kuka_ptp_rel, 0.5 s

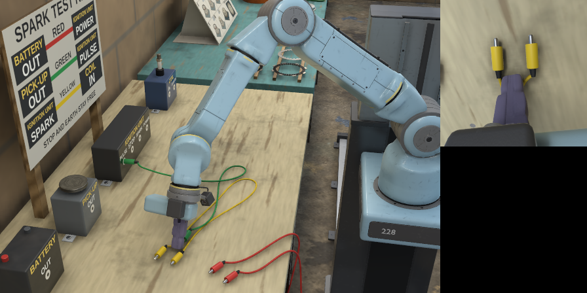R joints 80 47 25 98 2 26 -69, 390 -490 868, 44 -6 -90, -16 -99 -1, 0. Torso joints 504. Base. Camera 1264 -220 1619, -85 -17 -50, -20 98 -1

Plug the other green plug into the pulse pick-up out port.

PTP_REL {A1 0.07, A2 0.14, A3 0.07, A4 0.19, A5 0.08, A6 -0.37, A7 -0.01}
GRIP(20.0)
